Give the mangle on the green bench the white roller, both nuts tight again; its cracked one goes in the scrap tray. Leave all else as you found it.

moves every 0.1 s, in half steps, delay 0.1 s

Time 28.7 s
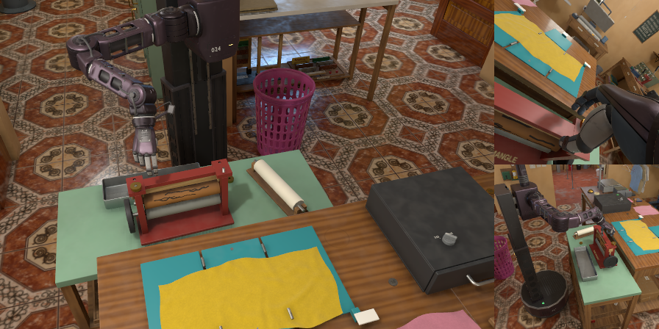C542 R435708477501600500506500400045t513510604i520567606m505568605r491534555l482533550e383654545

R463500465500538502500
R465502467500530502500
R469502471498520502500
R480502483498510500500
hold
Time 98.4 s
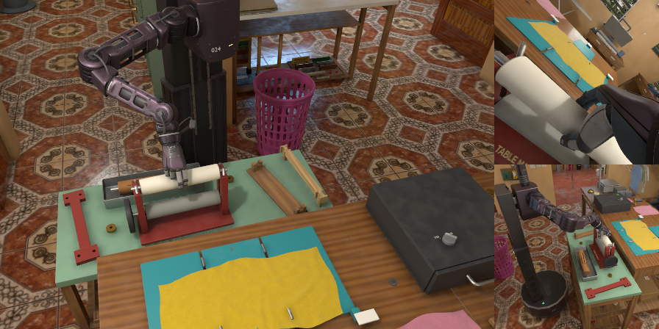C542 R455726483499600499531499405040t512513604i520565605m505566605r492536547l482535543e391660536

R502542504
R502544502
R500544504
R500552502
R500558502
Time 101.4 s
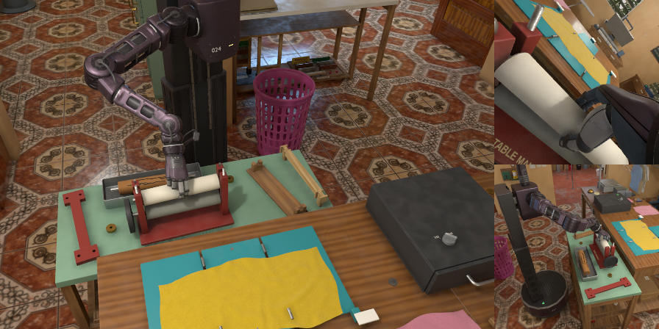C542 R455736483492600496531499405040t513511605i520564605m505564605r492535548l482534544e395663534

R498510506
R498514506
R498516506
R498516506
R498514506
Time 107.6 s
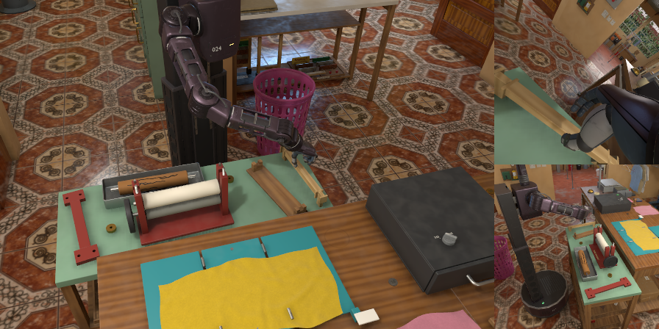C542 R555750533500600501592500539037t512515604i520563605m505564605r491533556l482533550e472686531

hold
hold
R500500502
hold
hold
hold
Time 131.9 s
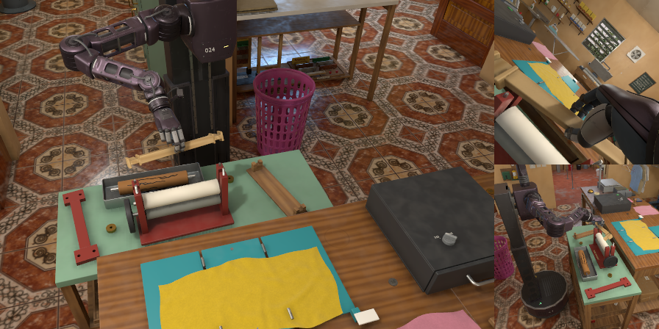C542 R454702492514594468541465416017t511524604i521553606m504554605r492536547l482535543e376658549

R504498498496506498500
hold
hold
hold
R500502500490500496500t505528488
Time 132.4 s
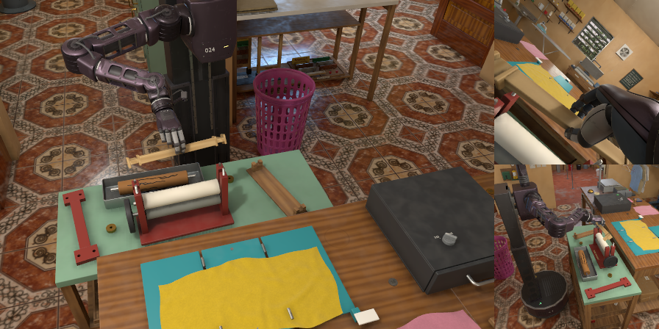C542 R454702491515593465536462415017t511524604i521553606m504554605r492536547l482535543e376659549

R500506498478502491500
R500510498470504489500
R500508498466504487500
R500510496464504487500
R500510496462504485500
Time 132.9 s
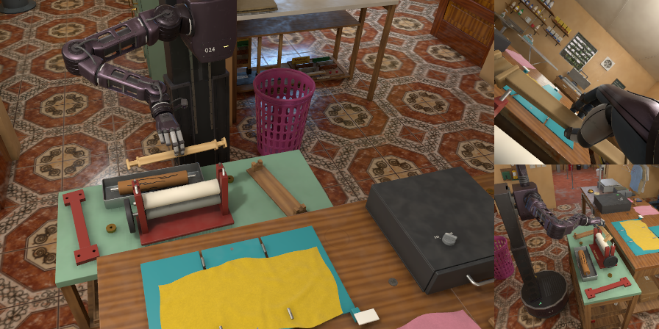C542 R454703489522580444529440425017t512524604i521553606m504554604r492536547l482535543e376662550

R502510496462502485500
R502508496462502485500
R502510496462504487500i496483493
R502510494464504487500
R502510494464504485500e522534485
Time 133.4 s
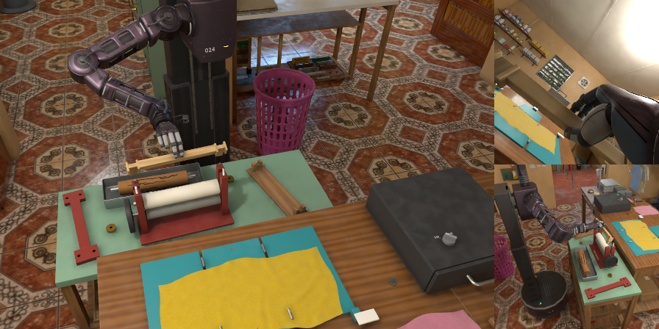C542 R454705487529556422518417447017t512524604i520554606m504554604r492536547l482535543e379670548

R502510494462502485500
R502508494462502485500
R502512496464504487500e526552497
R502508496470504487500e524552503
R502510498476502491500e518546509
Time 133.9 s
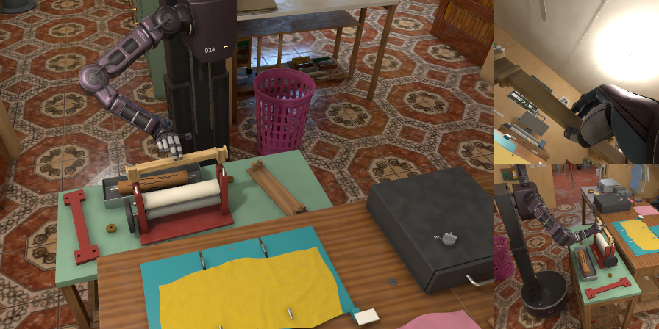C542 R454707485532526409505404474017t512524604i520554606m504554604r492536547l482535543e385681546

R500514498486502496500e512534508
R500520500e508526508
R502514502
hold
hold
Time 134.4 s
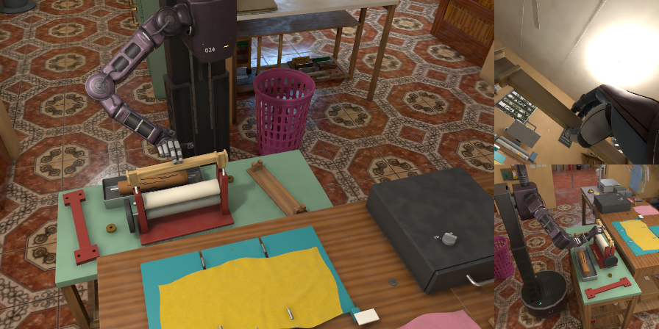C542 R454710485532520407503402480017t512524604i520554606m504554604r492536547l482535543e387687547

hold
R500502500500498504500
R500506498500496508500
R500506498500496508500
hold
hold
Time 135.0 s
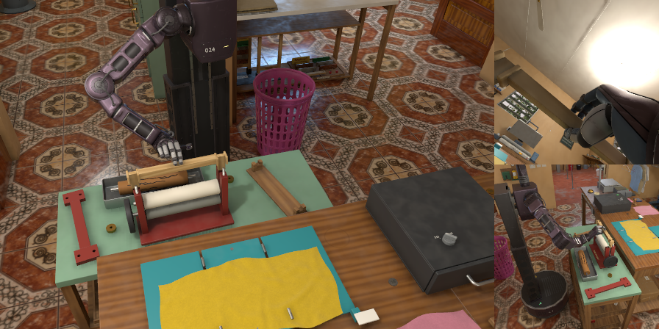C542 R454712484533521408507402480017t512524604i520554606m504554604r492536547l482535543e387686547

hold
hold
R502504502e500510508
R502508502t503528488i497482493e500514510
R502512504e502516510
R502510504e502514508
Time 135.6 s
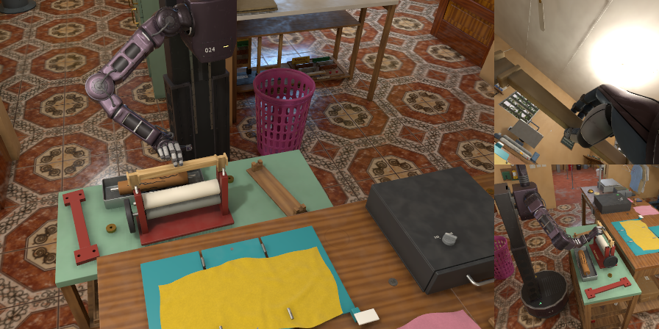C542 R454713484533521408507402480017t512524604i520553606m504554604r492536547l482535543e387688549

R502506502e502510504
R502502502498500500500
hold
hold
hold
R502508502
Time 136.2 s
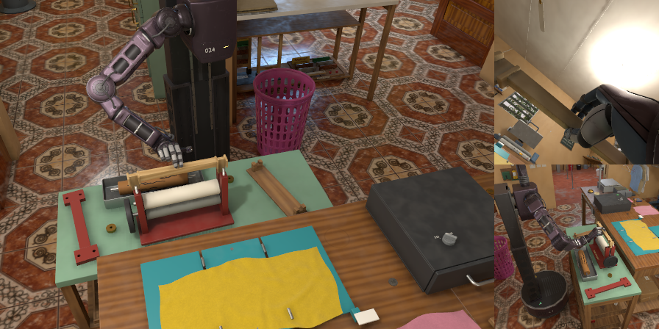C542 R454714484533520408507402481017t512524604i520553606m504554604r492536547l482535543e387689550

R502516502
R502522502e506518510
R500522502502500500500e506520512
R502522502e506520512
R502520502e508518508
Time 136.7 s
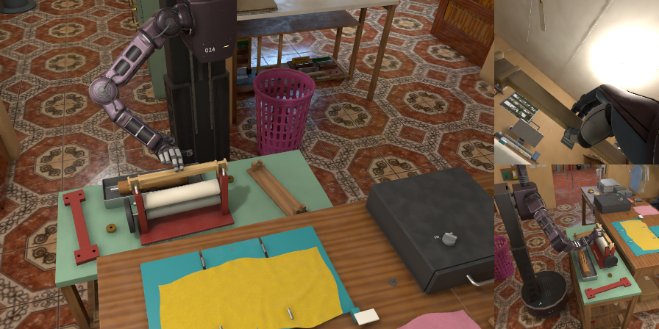C542 R454719485533521408507402480017t512524604i520553606m504554604r492536547l482535543e389693551

R502512502
hold
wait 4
R500498500t502528488m501487494
hold
hold
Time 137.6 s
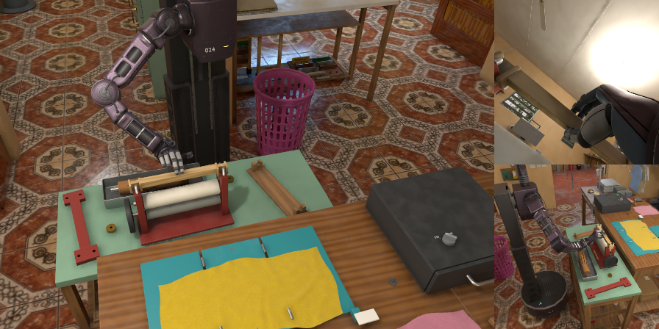C542 R454721484533521408507402480017t512524604i520553606m505554604r492536547l482535543e389695552

hold
R500504502502500500500t502526490i498484493m499489495
R500510502504500500500t502524491i498485494m499490496e498506508
R500512502508500502500t501523492m499491496e496508510
R500512502508500502500t501522493i497486495e496506512
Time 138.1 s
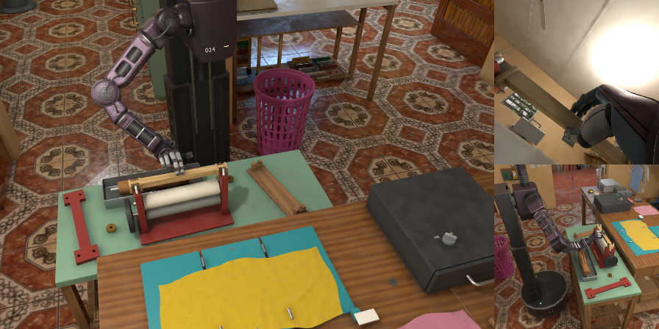C542 R454722484533523408507403478018t512523604i521553605m506554604r492536547l482535543e389696553

R500512502508500504500t501521493m499492497e496504510
R500514502506500502500i497487495e498506508
R500510502504500502500i498487495e498504506
Rt501520493
hold
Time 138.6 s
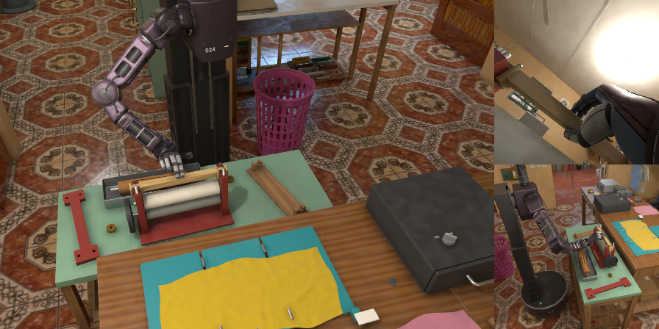C542 R454724484532528410508404474018t512523604i520554605m505554604r492536547l482535543e389697555

Rt501520494
hold
hold
R500502502
R500504502t500511497i499494498m500496498
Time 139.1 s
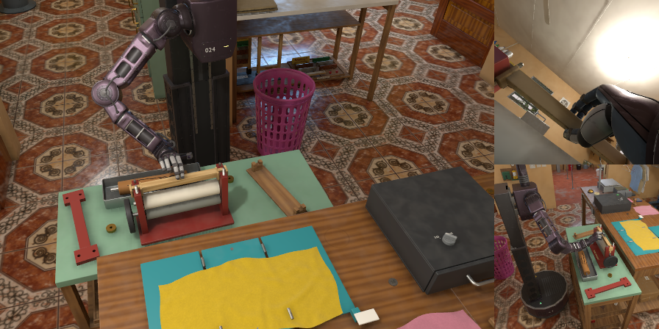C542 R454725484532528410509404473018t512522605i520553605m505553604r492536547l482535543e389697555

Rt500500499i500500501m500500501
Rt500498500i500502500m500502500
Rt500496500i500504500m500504500
Rt500496500i500507499m500507500r500500501l500500501
Ri500506500m500505501r500500503l500498504
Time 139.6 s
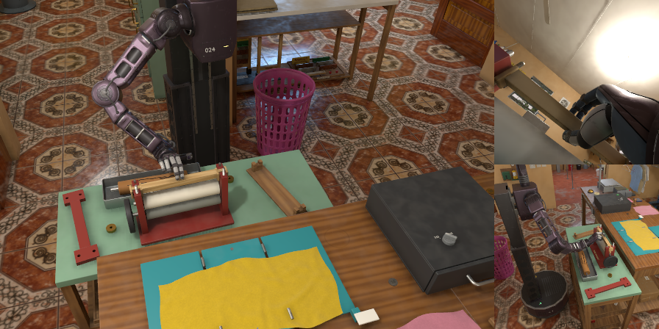C542 R454725484532528410509404473025t512519605i520556605m505556604r492536547l482535543e389697555

Ri500503500r500499503l500499503
Rr500498505l501498504
R498498514t500501500r500498504l500500502e492504514
R491498534r500500503l500500502e479504527
R487492546504500502500t500494500i500507500m500507500r500500502l500500501e471496533
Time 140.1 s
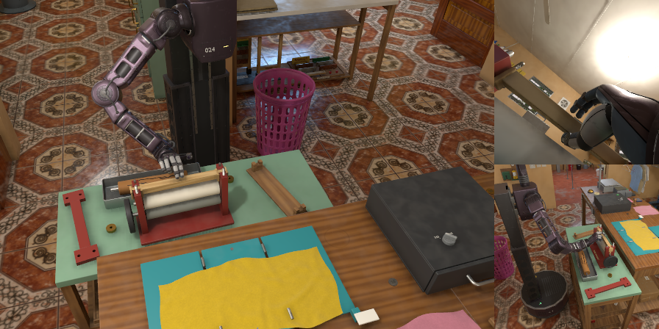C542 R453725486532528410509404473032t512516605i520561605m505560605r492534553l482534548e387698557

R489482544508500502500t500494500r500500502l500500501e465484529
R493468526518502507500e463468517
R500454508528502511500t500498500l500500501e462448499
R502448494536504513500e466434485
R504456488538504513500l501499501e475434479
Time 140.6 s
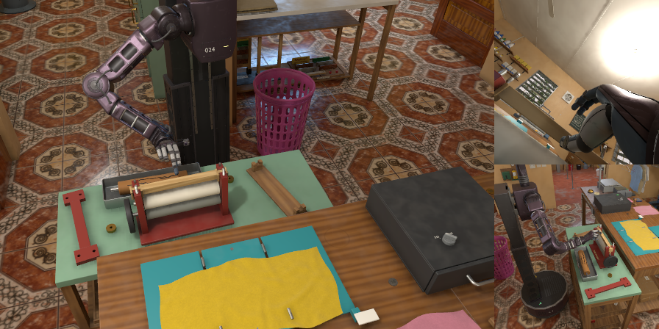C542 R451719493529543415514410459044t512511605i520567605m505567605r492534555l481534549e378688560

R504468488540502511500
R502480488540502511500
R502488490540504511500
R502490490540504511500
R504490490540504511500
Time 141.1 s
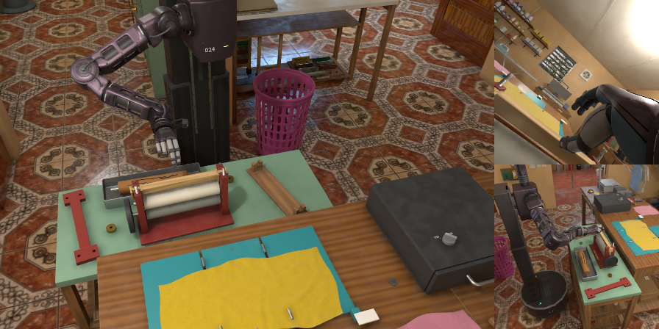C542 R451714490521571433520430431045t512510605i520567605m505567605r492534555l482533550e376677555

R502490490542504511500
R502492490542502511500
R502492490542502511500
R504492488540504511500
R504492488540504509500
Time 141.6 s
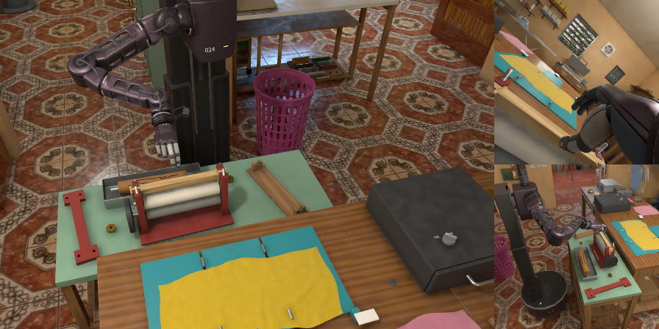C542 R451712488511592461524460412045t512510605i520567605m505567605r492534555l482533550e378672550

R504492488542504509500
R502492488542504511500e527496467
R504494488536502511500e529496467
R504496490530502509500e527500473
R502498496520502505500
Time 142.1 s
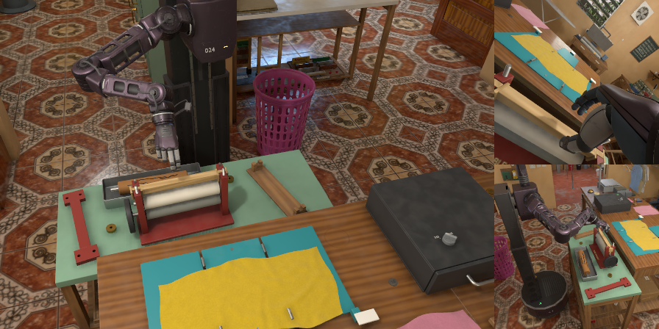C542 R451711486502600493524493403045t512510605i520567605m505567605r492534555l482533550e385672542

R502498500510502502500
hold
R502498502500500500500
hold
R502494500
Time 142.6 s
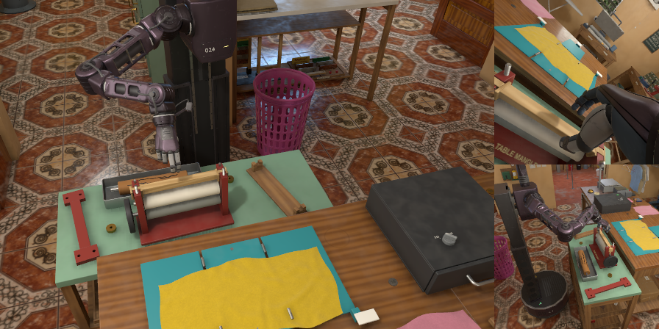C542 R451710485500600500523500403045t512510605i520567605m505567605r492534555l482533550e386672541

R500470500e498480496
R496448502500502500500e494462494
R472458499500514500500e484458504
R444486496500528500500e471470519
R424506494500538500500e467476527
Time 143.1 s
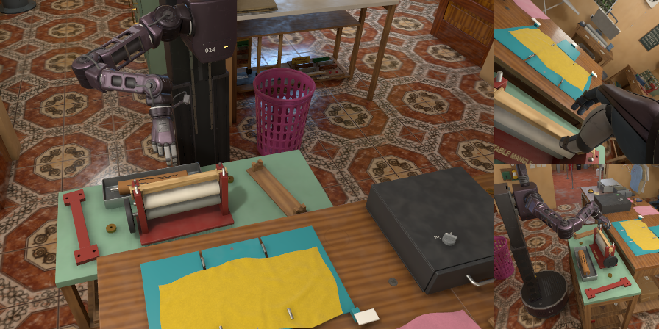C542 R446704485500600500514500401045t512510605i520567605m505567605r492534555l482533550e384666542

R418510492500540500500
R418510492500540500500
R418510492500542502500
R420510492500542502500
R420512492500542500500
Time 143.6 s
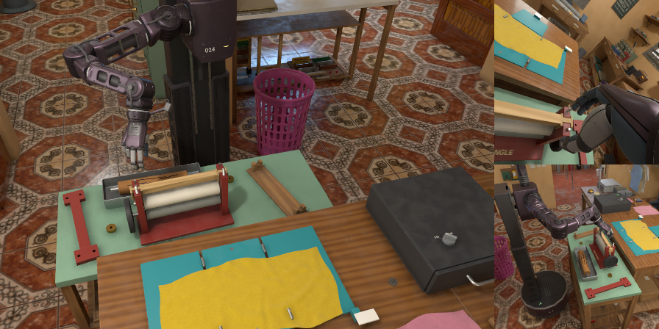C542 R425706482500600500479500402045t512510605i520567605m505567605r492534555l482533550e377661548

R422516492500540500500
R424524494500540500500
R420538492500542502500
R414552491500542502500
R414566489500542502500
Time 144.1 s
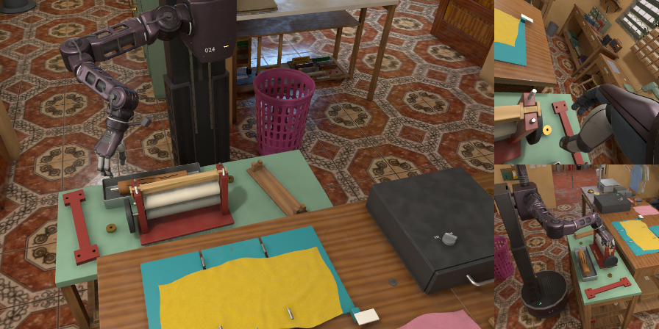C542 R405714479500600500446500416045t512510605i520567605m505567605r492534555l482533550e374660551

R416574492500540500500
R420582492500540500500
R422584492500540500500
R428588492500538502500
R434592494500534502500
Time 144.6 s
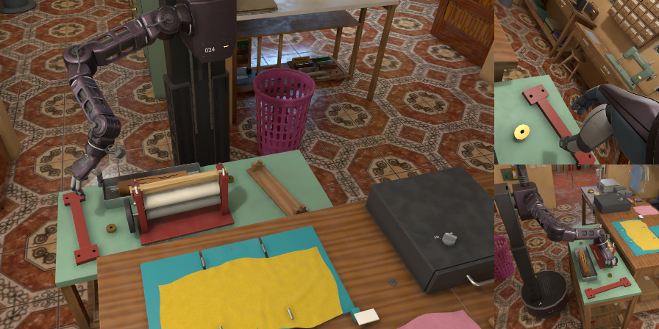C542 R385735477501600501421501439045t512510605i520567605m505567605r492534555l482533550e377666549

R442600494498528502500
R450602497498524500500
R462590497500520500500
R472570497500516502500
R488538500
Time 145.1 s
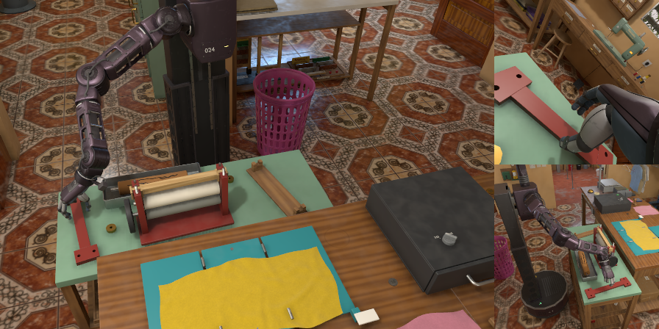C542 R372757475501600500410501457045t512510605i520567605m505567605r492534555l482533550e386681545

hold
R502500502
R502498502
hold
R502508500
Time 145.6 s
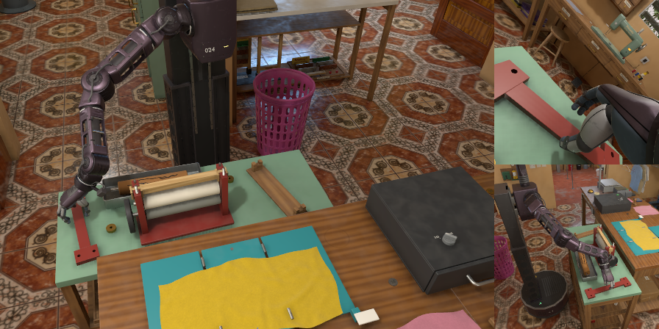C542 R372759475500600500410500457045t512510605i520567605m505567605r492534555l482533550e387682545

R502526500500502500500
R504538500
R504538502
R502526502
R502512502500500500500
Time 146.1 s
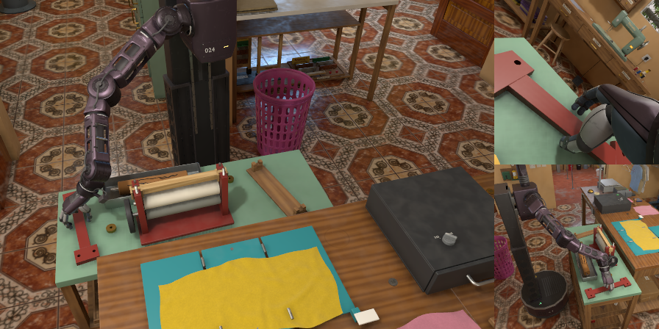C542 R372767475500600500409500458045t512510605i520567605m505567605r492534555l482533550e392688544

hold
hold
Rt500505500i500495500m500495500
hold
Rt500505500i500495500m500495500
Rt500505500i500495500m500494500
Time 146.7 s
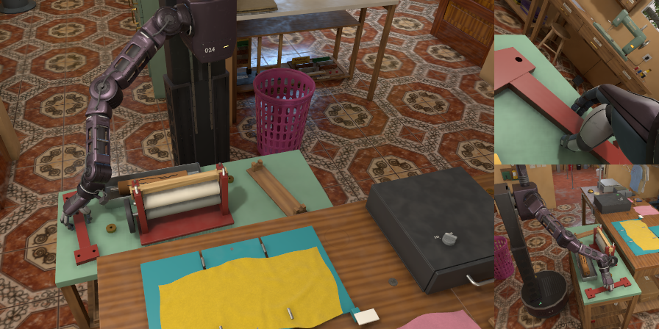C542 R372767475500600500409500458037t512514605i520563605m505563605r492534555l482533550e393688543

Rt500505500i500495500m500495500
Rt500505500i500495500m500494500
Rt500501500i500499500m500499500
Rt501511498i499495499m500494498r500500499
Rt502522493i498490497m499489495r500500497l500500498
R502500502t503529490i498486496m499485494
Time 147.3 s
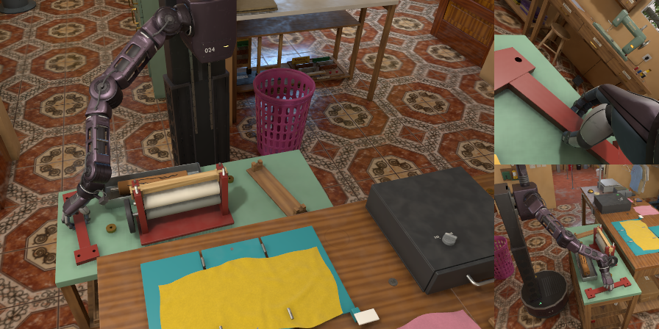C542 R372767475500600500409500458028t512519605i520559605m505559606r492534554l482533549e393688543

Rl501500498
Rt503528490i499485496m500485494r500500498l501501498
Rr500500498
Ri498485496r500500498l500500498
hold
R502492502r500500498l500500498
R502464502
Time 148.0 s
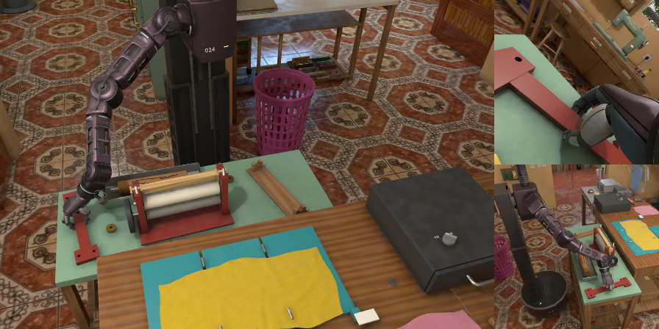C542 R372767475500600500409500458026t512520605i520558605m506559605r492534550l482533545e393688544

R500428502500498500500
R500396502498490500500r500501498l500501499
R502378502498480500500
R506374502500474500500
R508372500500472500500
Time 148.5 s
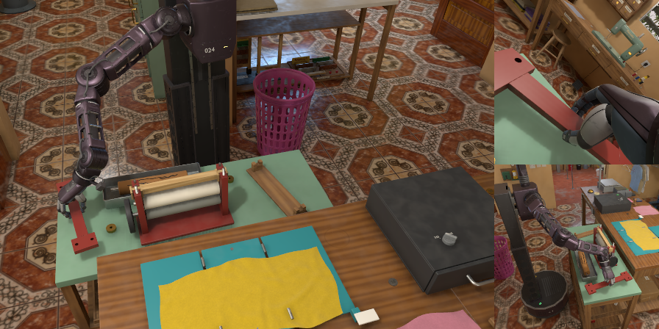C542 R372748475500600500413500450026t512520605i520558605m506558605r492535548l482534544e379672548

R514376500500470498500
R520376501500466498500
R526380501500464500500r499501499l500501499
R530382501500464500500
R542396503500462500500
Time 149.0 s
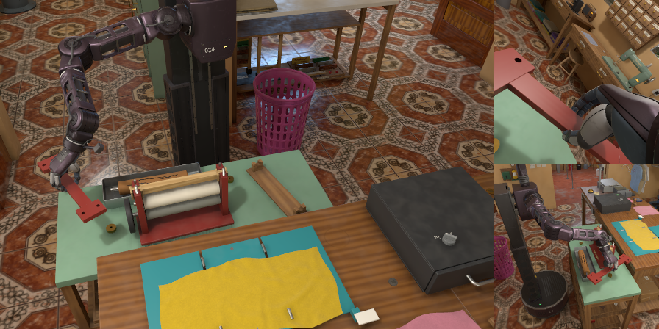C542 R376718475500600500430500429026t512520605i520558605m506558605r492535547l482535543e371656555

R560414506500460500500
R582446508500460500500
R600472509500460498500
R612490509500460498500
R616496511500460500500
